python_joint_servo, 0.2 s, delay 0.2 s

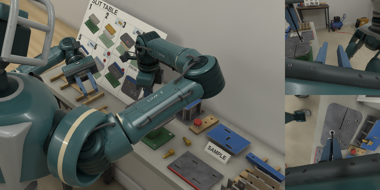R joints 113 32 -116 99 -72 75 136, 465 -136 170, 1 0 -100, 97 25 1, 4. L joints 42 24 -34 80 119 -100 90, 410 54 166, -54 -81 -23, -78 58 -23, 26. Torso joints 425. Base. Camera -498 -694 1070, 67 40 -62, 52 -86 0
right.servo_j([1.979, 0.562, -2.020, 1.734, -1.264, 1.306, 2.373])
right.gripper.move(0.004)
left.servo_j([0.732, 0.416, -0.591, 1.403, 2.081, -1.742, 1.574])
left.gripper.move(0.026)
torso.move(0.425)
base.move(0.000, 0.000, 0.000)

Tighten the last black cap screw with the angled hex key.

right.servo_j([1.934, 0.589, -1.946, 1.734, -1.306, 1.363, 1.443])
right.gripper.move(0.000)
left.servo_j([0.733, 0.416, -0.591, 1.405, 2.082, -1.742, 1.577])
torso.move(0.424)
